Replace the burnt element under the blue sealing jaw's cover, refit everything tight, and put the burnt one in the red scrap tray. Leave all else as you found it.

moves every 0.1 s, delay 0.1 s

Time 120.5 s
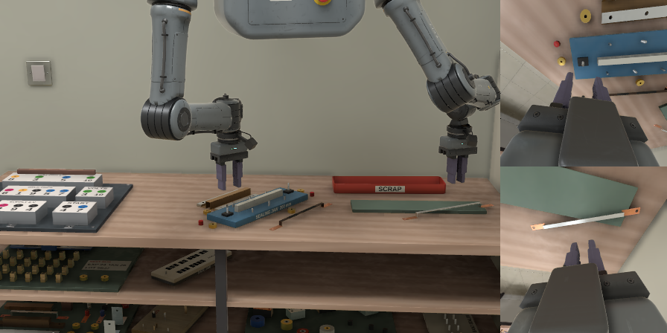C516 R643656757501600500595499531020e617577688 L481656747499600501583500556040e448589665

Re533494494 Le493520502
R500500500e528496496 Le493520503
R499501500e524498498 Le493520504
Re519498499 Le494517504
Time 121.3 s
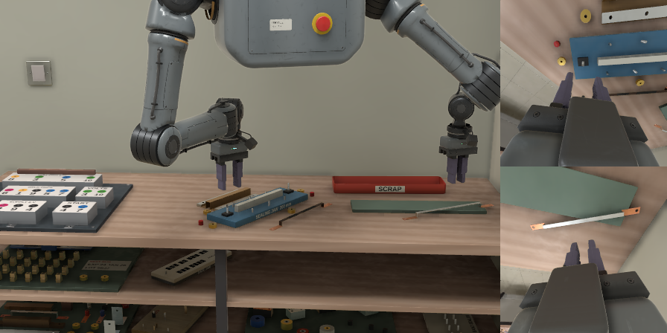C516 R643656757501600500595500531020e637575686 L481656747499600500583500556040e442604667

hold
hold
hold
R499501503500522500500e512487503
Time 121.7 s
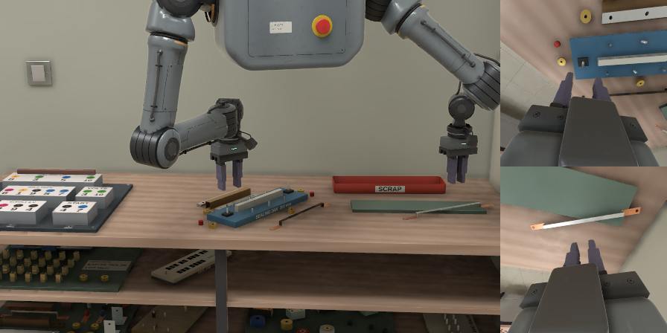C516 R643656757500600500595500531020e638575686 L481656747499600500583500556040e442605667

R498502505500544500500e523475507
R498503507500552500500e524472511
R497505507501553501500e518477512
R497507506501554500500e507492509
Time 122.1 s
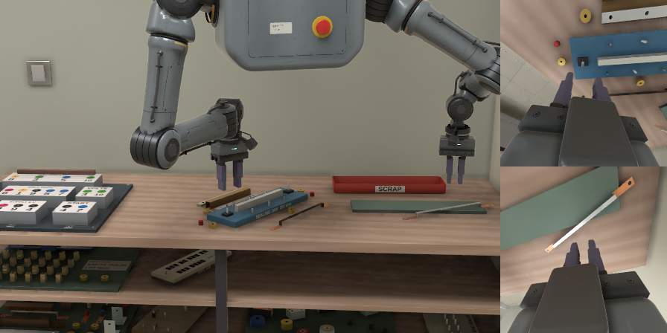C516 R642657759500600500595500470020e645567689 L482656747499600500583500556040e442605667

R498510506500553500500e499505507
R497516506500551501500e495512507
R498521506500545500500e490518505
R498521503500528500500
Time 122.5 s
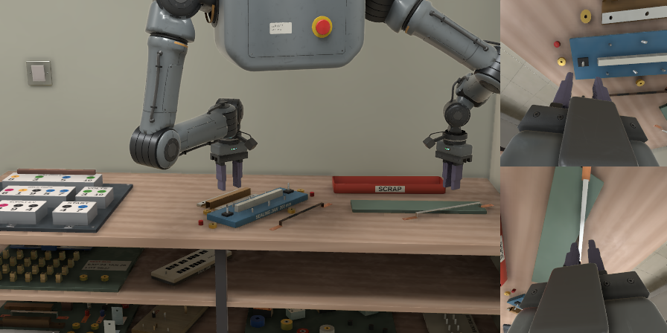C516 R641663762500600500547500412020e646567692 L481656747499600500583500556040e442605667

R499516501500511500500
R500508500
hold
R500500500
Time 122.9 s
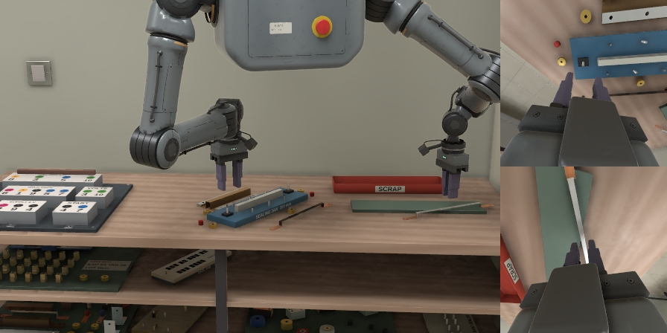C516 R641668762500600500530500405020e643572693 L481656747499600500583500556040e442605667

hold
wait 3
R499508501501501498500
R498516501502502496500
R498517500501501496500
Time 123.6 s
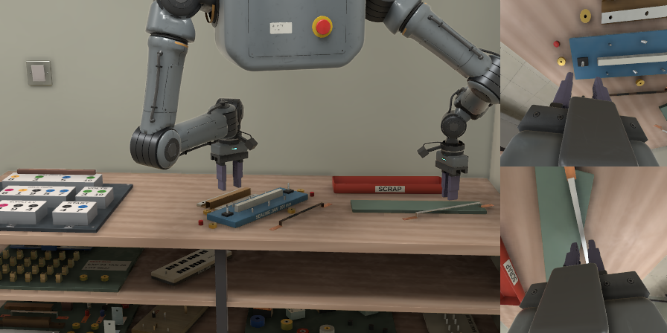C516 R640671762502600501530500405020e642572693 L482656747499600500583500556040e442605667

R499513500
R500509501
R500507500
R500504500
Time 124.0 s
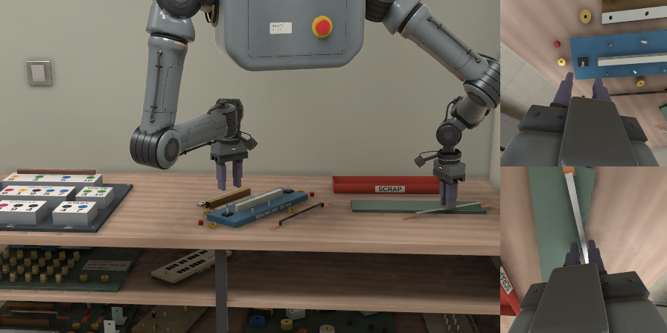C516 R640676762505600501529500404020e640575693 L481656747499600500583500556040e442605667

hold
hold
R500500500500500500480
hold
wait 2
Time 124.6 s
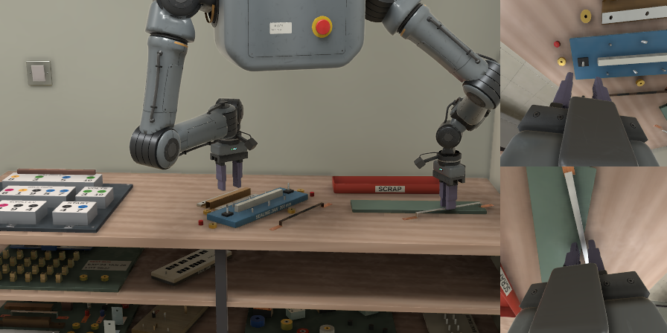C516 R640677763505600501529500404020e640575694 L481656747499600500583500556040e442605667

hold
hold
hold
hold
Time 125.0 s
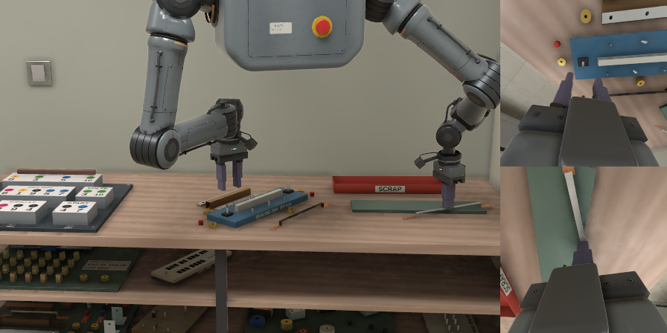C516 R640677763505600501529500404000e640575694 L481656747499600500583500556040e442605667

R500500499500500500518
hold
R500500500
hold
hold
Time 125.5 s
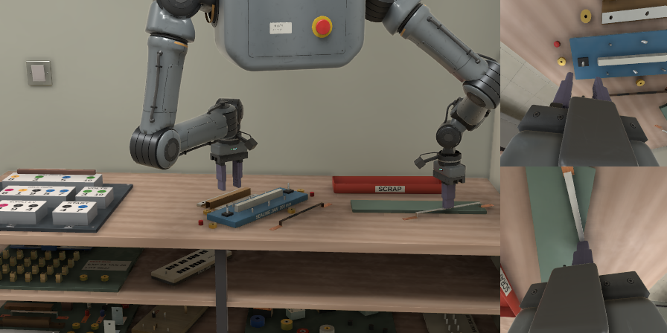C516 R640677762505600501529500404006e640575693 L481656747499600500583500556040e442605667

hold
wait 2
R500501500
R500503500
R500503500500500500482
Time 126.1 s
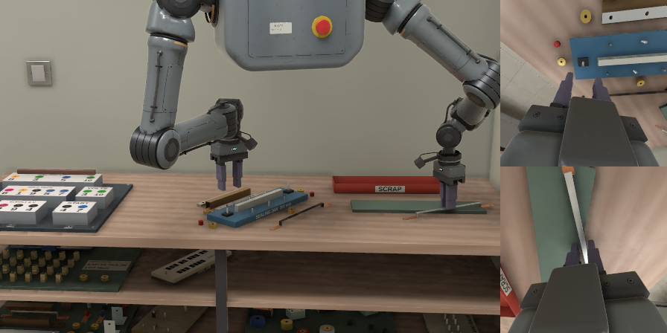C516 R640677762505600501529500404018e640575694 L481656747499600500583500556040e442605667

hold
hold
hold
hold
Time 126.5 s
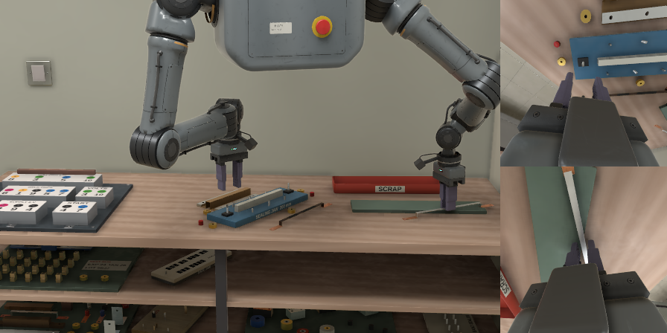C516 R640678762505600501529500404009e640576694 L481656747499600500583500556040e442605667

hold
hold
hold
R496488500500497500500
R489476501500492500500
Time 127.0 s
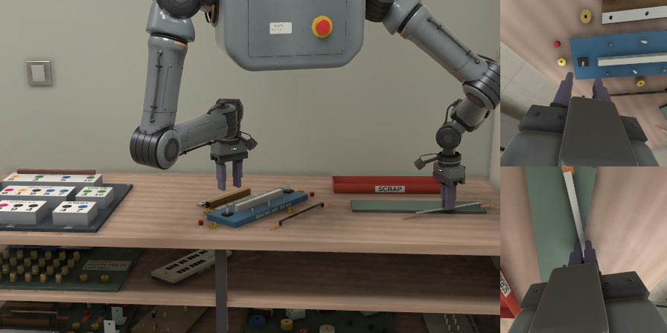C516 R640677762505600501530500405008e640576694 L481656747499600500583500556040e442605667

R474474503500480501500
R459479504500469501500
R451485504500463501500e509492513
R449488504499461501500e508495520
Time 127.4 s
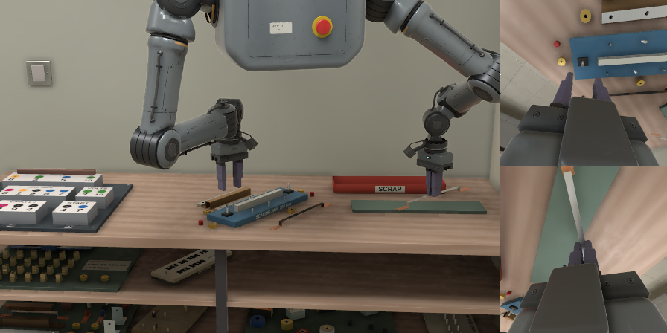C516 R626667764504600503561500421008e643572694 L481656747499600500583500556040e442605667

R449490505499460500500
R449493505500461500500
R448494504499461501500
R448494505499460501500e496506538
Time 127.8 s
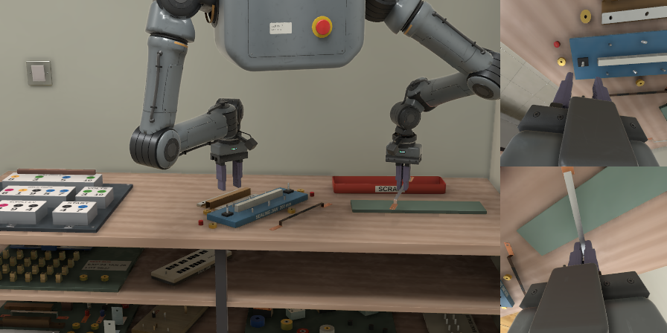C516 R604663766501600504595500469008e645572703 L481656747499600500583500556040e442606667

R447495506500460501500e496502547
R449496504499461500500e492503551
R449496503499460500500e485506552
R448496504499460500500e479507552
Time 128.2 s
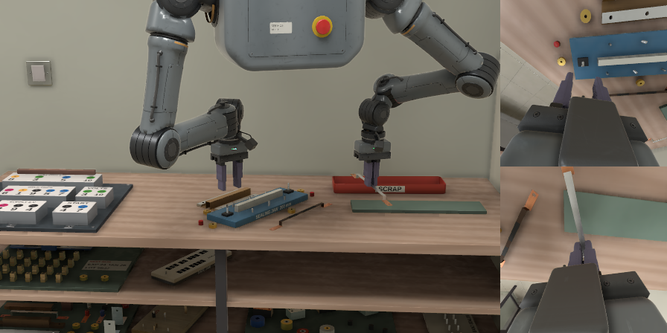C516 R581661768499600503596500530008e642574722 L481656747499600500583500556040e442605667

R448497504499460500500e472508552
R448498504499461500500e467507551
R448498503499461500500e463504551
R448498504499460500500e458499552
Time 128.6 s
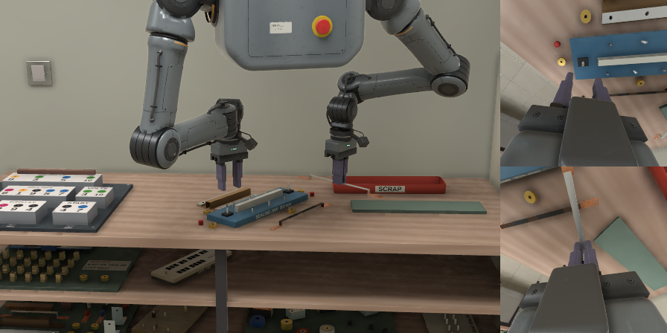C516 R558660770498600501561500579008e631577745 L481656747499600500583500556040e442605667

R448498504500460500500e454494551
R449498504500460499500e450488550
R449498504500460499500e445483548
R448498504500460500500e442477544
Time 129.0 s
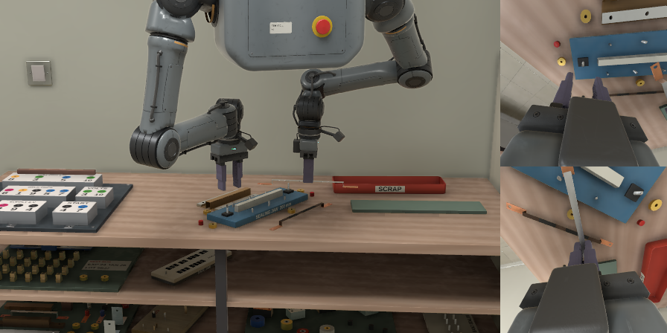C516 R535659771499600500504500600008e611575767 L481656747499600500583500556040e442605667

R449499504500461500500e439473538
R450500505500461499500e439478527
R452500504500462499500e445488514
R457501502500467500500e454494505
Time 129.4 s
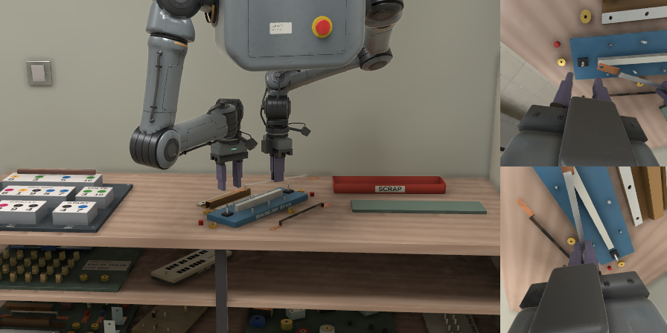C516 R513659774500600500447500585008e584565784 L481656747499600500583500556040e442606667

R472503502500478500500
R487505501500489500500
R496504500
R499501500
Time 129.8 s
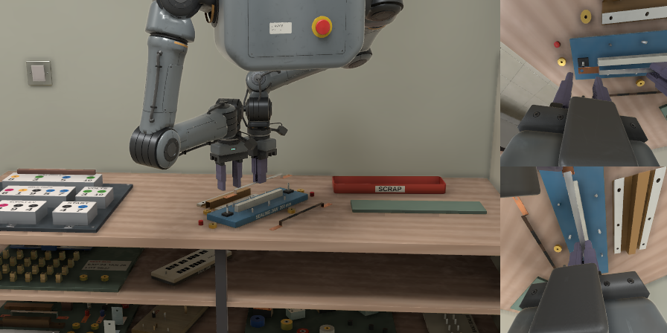C516 R502660774500600499425501566008e570564785 L481656747499600500583500556040e442605667

hold
R501500500500500500500
R501500500
hold
hold
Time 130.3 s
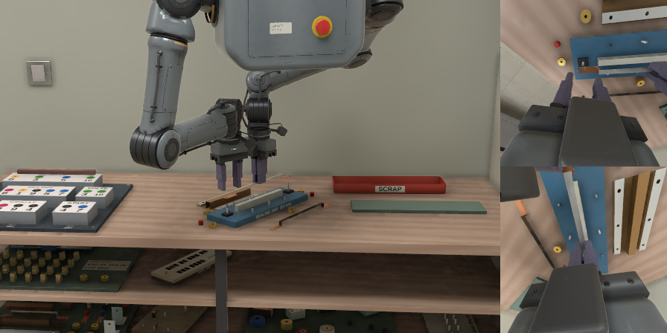C516 R503660774500600500425500566008e570564785 L481656747499600500583500556040e442605667

R501507502500499500500
R502513503
R501513501
R500510500501500501500
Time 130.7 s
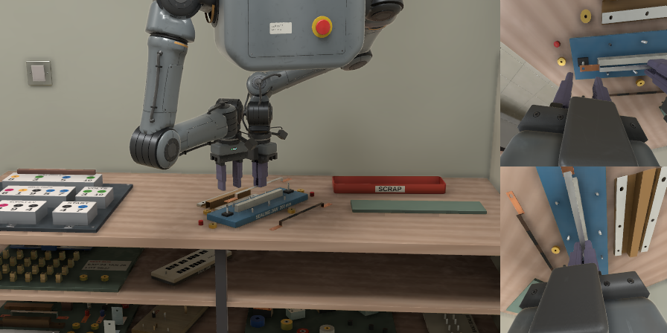C516 R503664775500600499424501565008e570565784 L481656747499600500583500556040e442606667

R500508500
R500506500500500500500
R500504500
hold
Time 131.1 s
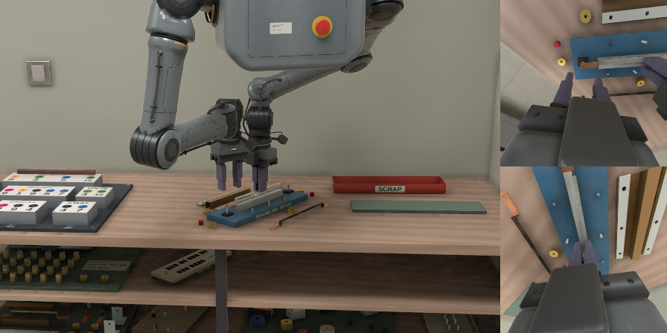C516 R503667775500600500424500565008e570567783 L481656747499600500583500556040e442605667

hold
hold
R500504500
R500509500
R500510499
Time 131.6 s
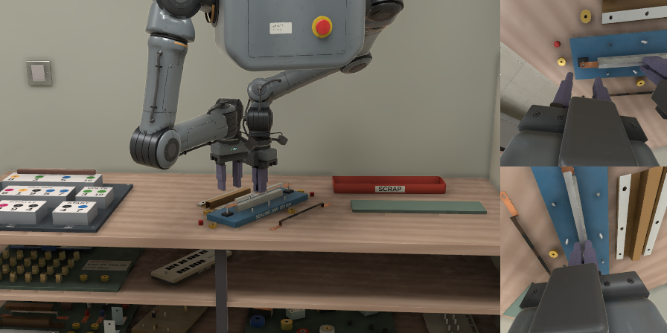C516 R503668775500600500424500565008e569567783 L481656747499600500583500556040e442605667

R500508500500500500510
R500505500
hold
R500500500
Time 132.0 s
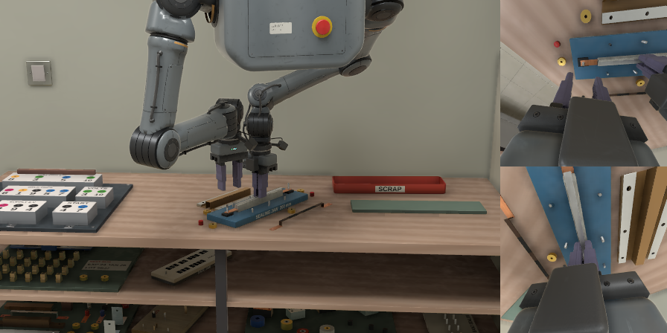C516 R503672775500600500424500565008e569569782 L481656747499600500583500556040e442605667

hold
hold
hold
hold
R501488501500501500500 L500500514500510499489
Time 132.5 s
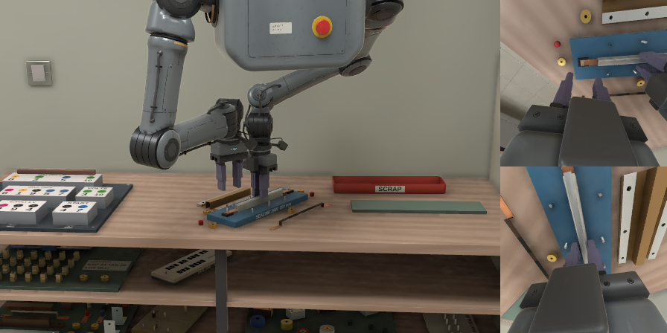C516 R503672775500600500424500565018e569569782 L481656747499600500583500556040e442606667

R503477503500505500522 L499500529500522499500
R512472514500518500500 L499500542500530500500
R521473521500531500500 L497501547500536500500
R526478527500539500500e529490505 L498502550500538500500
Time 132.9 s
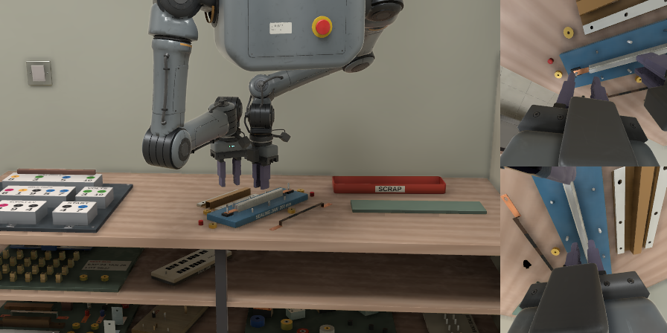C516 R505664777500600500433500574022e573566784 L481656758500600500595500530029e449607674

R528485529500544499500e526485507 L498504550500538500500
R528490530500545500500e525487504 L497505550500538500500
R528493529500544500500e526493500 L497507548500537500500
R526496527500542500500 L498510543500534500500
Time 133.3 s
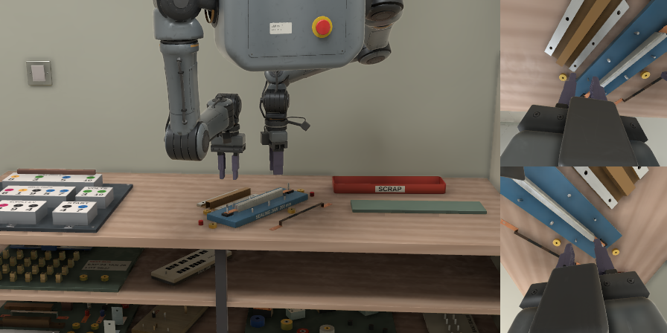C516 R518656791500600500499500600040e588560786 L480658783500600499594500466029e460606697

R522499523500536500500 L498513535501528500500
R514502514500523500500 L498513521501517500500
R507504506500510500500 L499512508
R501503501500503500500 L499507500500501500500
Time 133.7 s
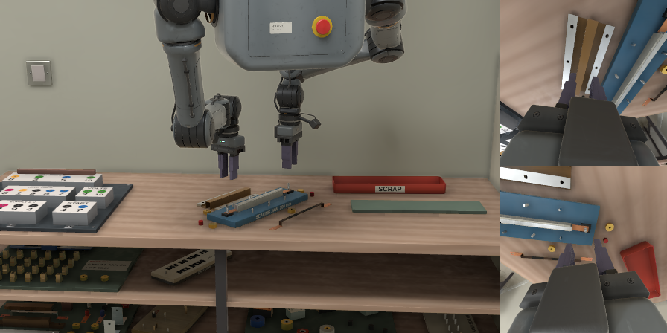C516 R526655800500600500541500591040e593560785 L479663795500600499577500437029e461604707

R500501500 L500502500
hold
L500500500
hold
